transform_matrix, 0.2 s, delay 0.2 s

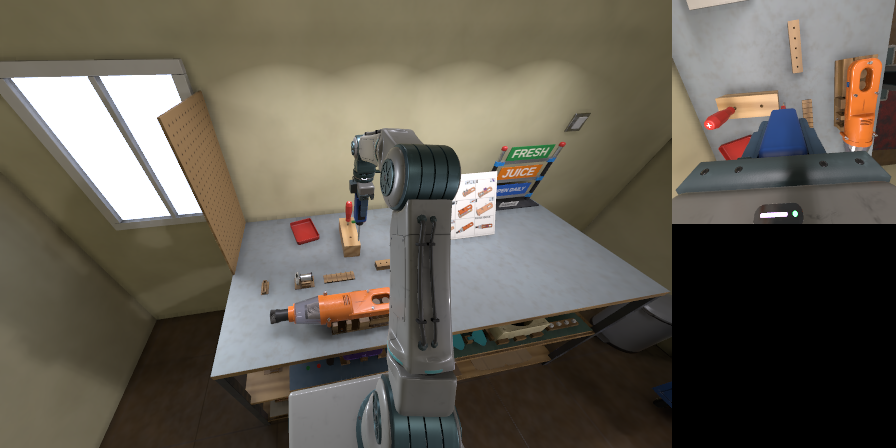R 628 -66 1053, -1 -3 -100, -100 5 1, 42. Base. Head -10 40. Camera 8 135 1528, 75 -13 -65, -17 -99 0
matrix: -0.051 -0.999 -0.014 0.628 -0.998 0.051 -0.028 -0.066 0.028 0.012 -1.000 1.053; gripper: 0.042
base: 0.000 0.000 0.000
head: -0.171 0.701

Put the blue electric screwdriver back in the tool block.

matrix: -0.060 -0.998 -0.006 0.698 -0.998 0.060 -0.029 -0.046 0.029 0.004 -1.000 1.028; gripper: 0.032
head: -0.172 0.701
